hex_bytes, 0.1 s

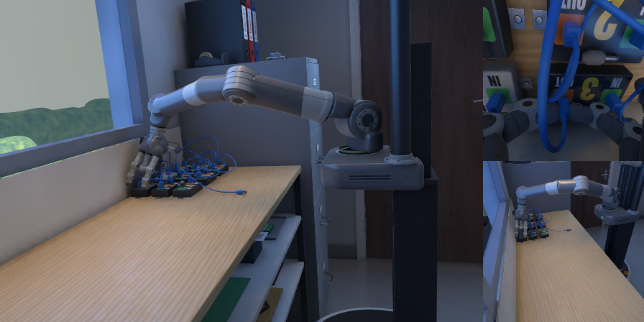R -381 332 1494, -29 96 -1, -27 -9 -96, 6, tips 0 -16 157, 30 97 176, 0 14 159, -30 94 176. Base. Camera 378, -2 19 98, 100 9 0

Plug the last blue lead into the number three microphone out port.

8077FC7FC800800800FFF800800800800800800800800800800800800800800800
